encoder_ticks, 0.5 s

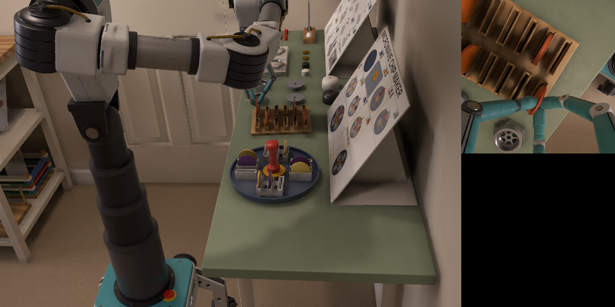R joints 75 -8 -88 78 -107 91 84, 383 237 919, 0 0 -100, -100 -2 0, 2, tips 0 -8 200, 5 5 199, -6 5 199. Torso joints 430. Base. Camera 498 -1119 1680, -12 81 -57, 99 9 -9
2896,1962,1046,2938,836,3080,3009,2,0,-8,200,5,5,199,-6,5,199,430,0,0,2048

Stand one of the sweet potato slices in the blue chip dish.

2929,2101,1077,3088,873,3114,3035,0,0,-1,197,0,-1,197,0,0,197,430,0,0,2048
